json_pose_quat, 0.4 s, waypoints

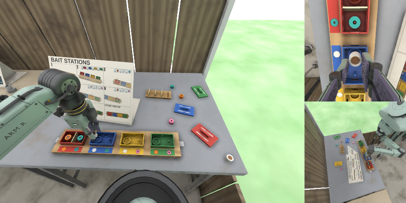R 527 178 84, 0 0 -100, 98 -21 0, 24. Base. Camera 235 -14 523, 69 -12 -72, -17 -98 0
{"arm": {"position": [0.527, 0.178, 0.084], "rotation": [0.002, 0.779, 0.628, -0.001], "gripper": 0.024}, "base": [0.000, 0.000, 0.000]}

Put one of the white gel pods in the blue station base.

{"arm": {"position": [0.527, 0.178, 0.075], "rotation": [0.000, 0.778, 0.628, 0.001], "gripper": 0.020}}
